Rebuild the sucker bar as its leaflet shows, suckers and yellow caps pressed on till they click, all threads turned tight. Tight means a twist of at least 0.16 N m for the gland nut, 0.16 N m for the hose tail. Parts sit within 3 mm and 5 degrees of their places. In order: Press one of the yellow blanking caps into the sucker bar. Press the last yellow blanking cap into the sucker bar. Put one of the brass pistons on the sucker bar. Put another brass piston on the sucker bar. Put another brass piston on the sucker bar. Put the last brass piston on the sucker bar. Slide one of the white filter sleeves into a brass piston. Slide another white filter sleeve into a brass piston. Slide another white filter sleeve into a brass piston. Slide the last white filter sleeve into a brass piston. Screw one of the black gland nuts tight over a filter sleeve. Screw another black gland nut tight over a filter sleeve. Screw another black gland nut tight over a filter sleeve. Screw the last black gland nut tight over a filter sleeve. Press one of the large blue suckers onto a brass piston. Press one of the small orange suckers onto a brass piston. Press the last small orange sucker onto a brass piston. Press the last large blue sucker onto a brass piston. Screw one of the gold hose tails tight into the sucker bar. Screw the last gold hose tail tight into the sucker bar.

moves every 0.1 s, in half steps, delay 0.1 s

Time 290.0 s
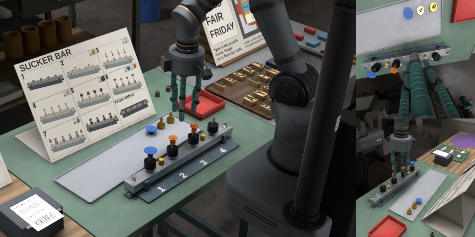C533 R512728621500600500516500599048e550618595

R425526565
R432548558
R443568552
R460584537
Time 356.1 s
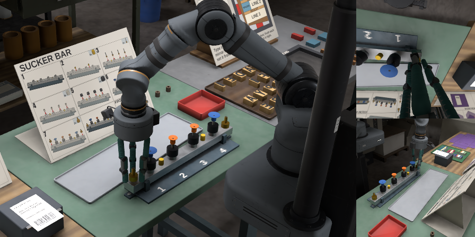C533 R482748567500600500516500401034e527637569

R500500500498412500500
R500500500498396500500
R500500500500390500500
R500500500500390500500
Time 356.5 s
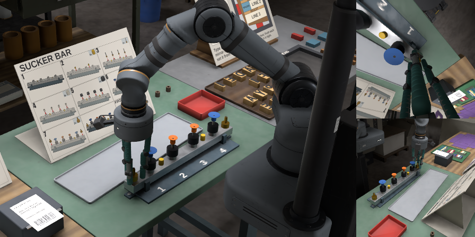C533 R482748567500600500574500433034e526636569

R500500500500390500500
R500500500498390500500e498498502
R500500500498390500500
R500500500500390500500
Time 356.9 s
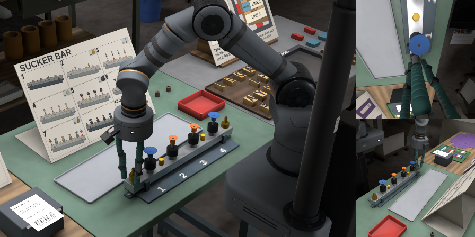C533 R481748566500600500600500509034e525634569

R500500500500390500500
R500500500500388500500
R500500500500390500500
R500500500500390500500
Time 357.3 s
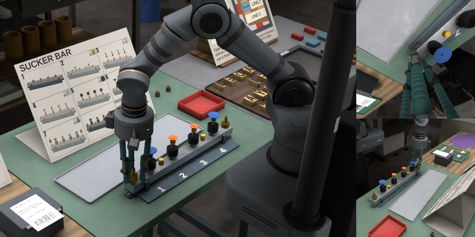C533 R482748567500600500561500579034e524633569

R500500500500390498500
R500500500500390498500e500502502
R500500500498390500500
R502500500498390500500
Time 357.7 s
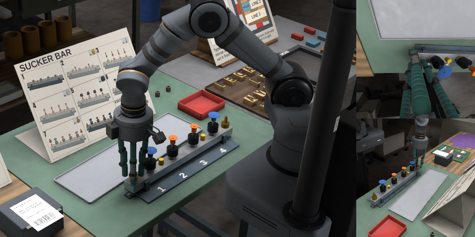C533 R481748566500600500483500599034e523632569

R500500500500390500500
R498500500500390500500
R498500500500390500500
R500500500500390500500
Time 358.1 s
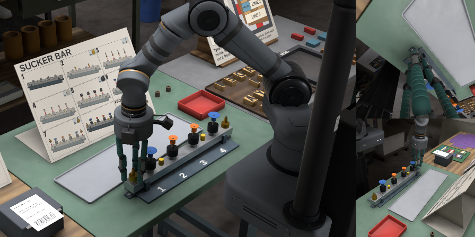C533 R481748567500600500416500554034e522632569

R500500500500390500500
R500500500500390500500
R500500500500390500500e500502500
R500500500500390500500
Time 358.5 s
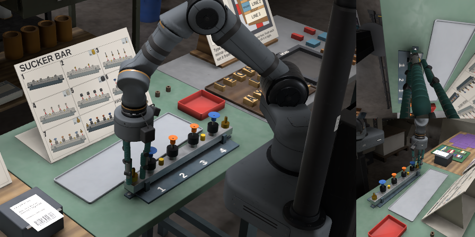C533 R481748566500600500403500475034e521631569

R502500500500390500500
R500500500500394500500
R500500500500416500500
R500500500500440500500
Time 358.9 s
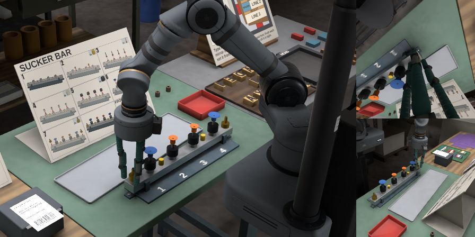C533 R481748567500600500450500414034e521630569

R500500500500468500500
hold
hold
R500500500502502500481
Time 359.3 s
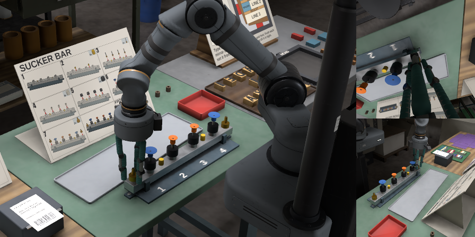C533 R482748566500600500468500405034e521630569

hold
R500500500500500500500
hold
hold
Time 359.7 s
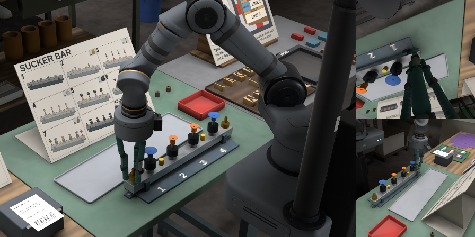C533 R482748566500600500468500405025e521630569

hold
hold
hold
hold
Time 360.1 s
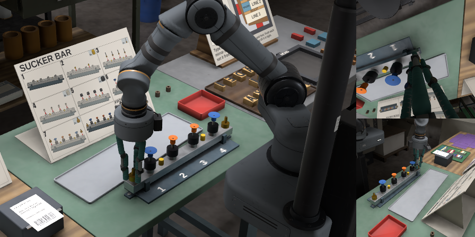C533 R482748566500600500468500405024e521630569

hold
R500500500500532500500
R500500500500566500500
R500500500500590500500
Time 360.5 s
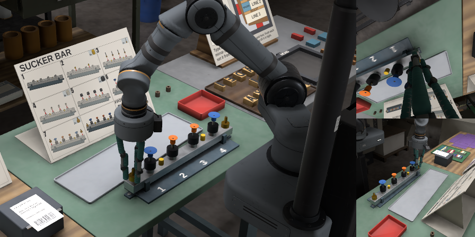C533 R482748566500600500453500412024e521630569

R500500500500604500500e506504501
R500500502500610500500
R500500500500610500500
R500500500500610500500
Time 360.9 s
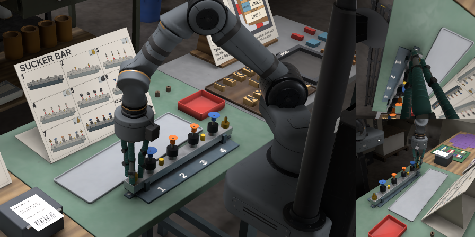C533 R482748566500600500405500469024e521631569

R500500502500610500500
R500500502500612500500e506506503
R500500502500612500500
R500500502500610500500
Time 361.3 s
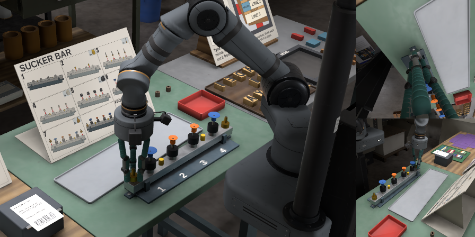C533 R482748566500600500413500549024e522631569

R500500502500610500500
R500500502500610500500
R500500502500610500500
R500500502500610500500
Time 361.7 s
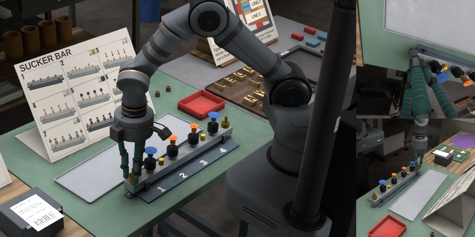C533 R482748566500600500477500597024e522632569

R500500502500610500500
R500500502502610500500
R500500502502612500500
R500500502500610500500
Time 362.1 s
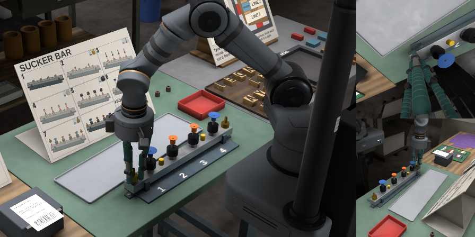C533 R482748566500600500555500583024e523632569

R500500502500610500500
R500500502502612500500
R500500502502610500500
R500500502500610500500
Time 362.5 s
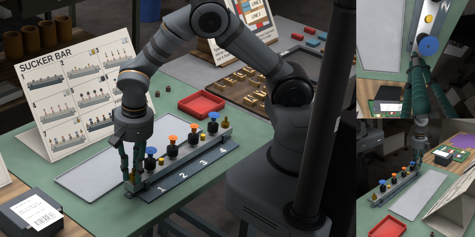C533 R482748566500600500597500525024e523633569

R500500502500610500500
R500500502502610498500
R500500502502610498500
R500500502502610500500
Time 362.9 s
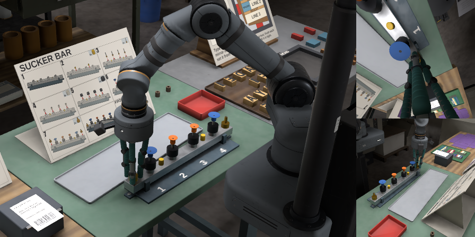C533 R482748566500600500578500438024e524633569

R500500502502606500500
R500500502500586498500
R500500502500560498510
R500500500500530498500e521528498
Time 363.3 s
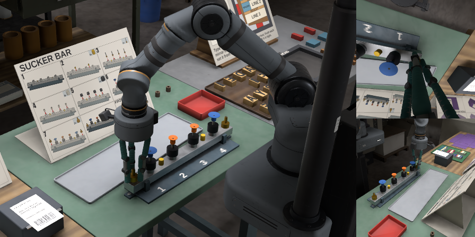C533 R482748566500600500520500402024e524634570

R500500500500510498500
hold
R500500498500494500500
R498502500500468500500
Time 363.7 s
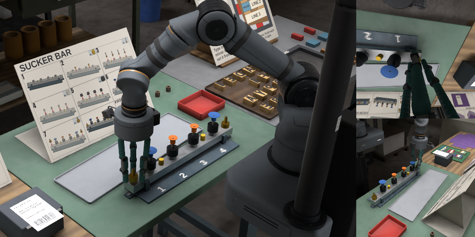C533 R482748567500600500512500401034e527637569

R500500500500436500500
R500500500500412500500
R500500500500396500500
R500500500500390500500
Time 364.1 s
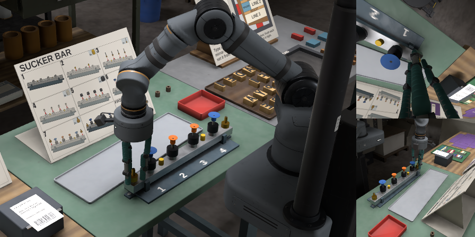C533 R482748567500600500559500419034e526636569

R500500500498388500500
R500500500498390500500
R500500500500390500500
R500500500500390500500
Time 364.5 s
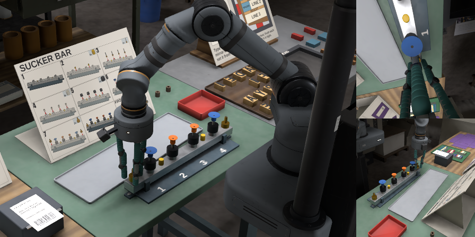C533 R482748567500600500599500489034e525635569

R500500500500390500500
R500500500500390500500e500500498
R500500500500390500500
R500500500500390500500
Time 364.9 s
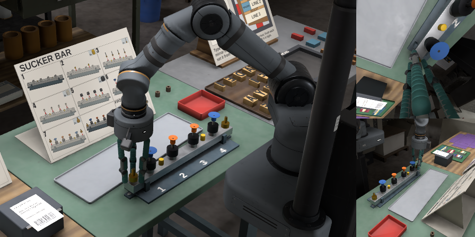C533 R482748566500600500575500566034e524634569

R500500500498390500500
R500500500500390498500
R500500500500390498500
R500500500500390500500
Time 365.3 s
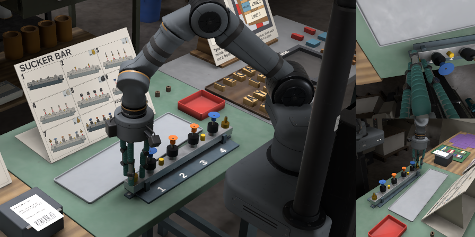C533 R482748566500600500503500600034e523633569

R500500500498390500500
R500500500500390500500e500500500
R500500500500388500500
R500500500500390500500
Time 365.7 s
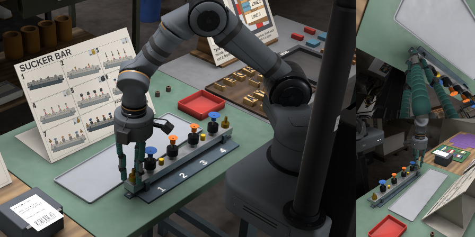C533 R481748566500600500429500570034e522632569

R500500500500390498500
R500500500500390500500
R500500500500390500500
R500500500500390500500
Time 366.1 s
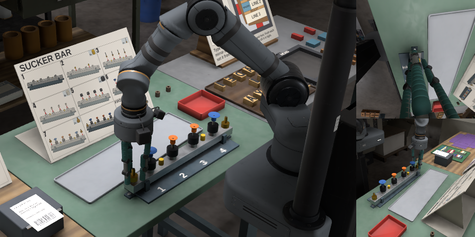C533 R482748566500600500400500495034e521631569

R500500500500390500500e500502500
R500500500500388500500
R502500500500394500500
R500500500500416500500
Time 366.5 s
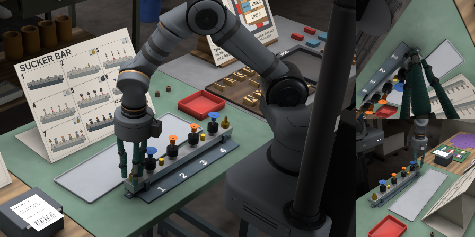C533 R482748566500600500436500423034e521631569

R500500500500440500500
R500500500500468500500
hold
hold
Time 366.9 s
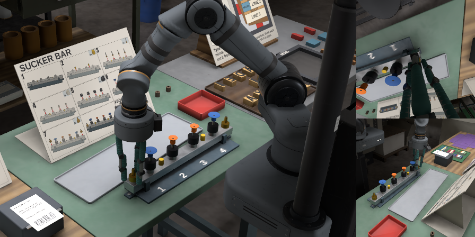C533 R482748566500600500468500405034e521630569

R498500500500500500481
hold
hold
hold
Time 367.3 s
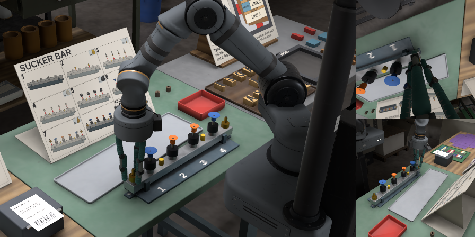C533 R481748566500600500469500405026e520630569

hold
R500500502
hold
hold
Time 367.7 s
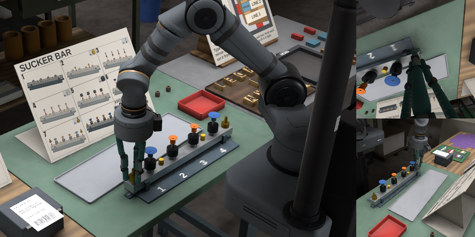C533 R482748566500600500469500405025e520630569

hold
hold
R500500502502534500500
R500500502502568500500
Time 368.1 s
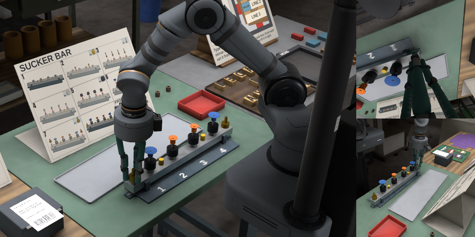C533 R482748566500600500466500406024e520630569

R500500502502590500500
R500500502502604500500
R500500502502610500500e506504499
R500500502502610498500
